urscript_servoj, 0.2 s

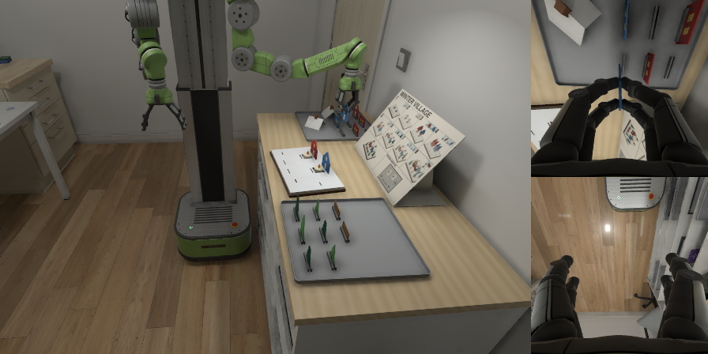R joints -14 -50 91 77 106 164 30, 367 -125 1006, 0 0 -100, 0 100 0, 126, tips 18 -74 147, 18 74 147, -18 74 147, -18 -74 147. L joints 72 1 65 49 117 150 -43, 222 645 998, 0 2 -100, -2 100 2, 0, tips 19 7 146, 18 -6 146, -18 -5 146, -18 7 146. Torso joints 771. Base. Camera 1489 129 1524, -82 10 -57, 11 99 3
servoj([-0.2453, -0.8731, 1.5928, 1.3398, 1.8447, 2.8616, 0.5195]) # right
rq_move(0) # right
set_thumb([0.018, -0.074, 0.147]) # right
set_index([0.018, 0.074, 0.147]) # right
set_middle([-0.018, 0.074, 0.147]) # right
set_ring([-0.018, -0.074, 0.147]) # right
servoj([1.2594, 0.0163, 1.1376, 0.8539, 2.0456, 2.6246, -0.7562]) # left
rq_move(255) # left
set_thumb([0.019, 0.007, 0.146]) # left
set_index([0.018, -0.006, 0.146]) # left
set_middle([-0.018, -0.005, 0.146]) # left
set_ring([-0.018, 0.007, 0.146]) # left
set_torso([0.771])
set_base([0.000, 0.000, 0.0000])

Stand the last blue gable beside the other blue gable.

servoj([-0.2445, -0.8726, 1.5922, 1.3402, 1.8457, 2.8617, 0.5191]) # right
servoj([1.1467, -0.0397, 1.1979, 0.8703, 1.9883, 2.6960, -0.6980]) # left
set_thumb([0.019, -0.017, 0.132]) # left
set_index([0.018, 0.027, 0.124]) # left
set_middle([-0.018, 0.030, 0.122]) # left
set_ring([-0.018, -0.026, 0.123]) # left
set_base([0.000, 0.000, 0.0001])
